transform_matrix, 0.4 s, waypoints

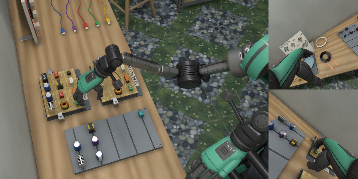R 633 -474 79, 0 -1 -100, 99 -17 0, 46, tips 15 16 125, 24 77 125, 6 77 125, -10 40 66, -22 39 60. L 491 10 278, 0 0 -100, -100 0 0, 96, tips 15 12 123, 21 -106 124, 4 -106 125, -13 -107 122, -28 -104 102. Base. Camera 832 210 1104, -29 -51 -81, -87 49 1
right matrix: 0.167 0.986 0.001 0.633 0.986 -0.167 -0.011 -0.474 -0.011 0.002 -1.000 0.079; gripper: 0.046; thumb: 0.015 0.016 0.125; index: 0.024 0.077 0.125; middle: 0.006 0.077 0.125; ring: -0.010 0.040 0.066; little: -0.022 0.039 0.060
left matrix: 0.001 -1.000 -0.001 0.491 -1.000 -0.001 0.000 0.010 0.000 0.001 -1.000 0.278; gripper: 0.096; thumb: 0.015 0.012 0.123; index: 0.021 -0.106 0.124; middle: 0.004 -0.106 0.125; ring: -0.013 -0.107 0.122; little: -0.028 -0.104 0.102
base: 0.000 0.000 0.000

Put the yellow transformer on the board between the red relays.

right matrix: 0.181 0.984 -0.004 0.672 0.984 -0.181 -0.006 -0.396 -0.007 -0.003 -1.000 0.067; index: 0.024 0.077 0.126; middle: 0.006 0.078 0.125; little: -0.022 0.040 0.059
left matrix: 0.001 -1.000 -0.001 0.491 -1.000 -0.001 0.000 0.009 0.000 0.001 -1.000 0.277
